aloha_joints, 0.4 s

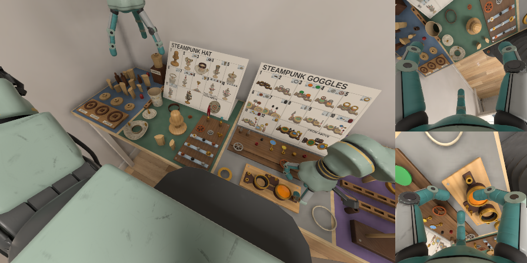R joints 82 50 -98 128 -133 99 111, 377 -213 863, 0 0 -100, -47 88 0, 47, tips 0 -32 133, 28 16 133, -27 16 132. L joints -20 142 13 87 -70 96 -111, 450 419 1183, 0 0 -100, 0 -100 0, 142, tips 0 82 147, 71 -41 147, -71 -41 147. Torso joints 359. Base. Head 26 53. Camera 91 34 1385, 53 27 -80, 45 -90 0
[-0.352, 2.476, 0.219, 1.514, -1.215, 1.677, -1.941, 1.00, 0.000, 0.082, 0.147, 0.071, -0.041, 0.147, -0.071, -0.041, 0.147, 1.431, 0.877, -1.703, 2.239, -2.324, 1.727, 1.937, 0.33, 0.000, -0.032, 0.133, 0.028, 0.016, 0.133, -0.027, 0.016, 0.132, 0.359, 0.000, 0.000, 0.000, 0.462, 0.930]

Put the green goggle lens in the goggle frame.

[-0.353, 2.476, 0.219, 1.514, -1.215, 1.677, -1.941, 1.00, 0.000, 0.082, 0.147, 0.071, -0.041, 0.147, -0.071, -0.041, 0.147, 1.464, 0.965, -1.707, 1.904, -2.201, 1.647, 1.545, 0.33, 0.000, -0.032, 0.132, 0.027, 0.016, 0.133, -0.028, 0.016, 0.132, 0.359, 0.000, 0.000, 0.000, 0.462, 0.930]
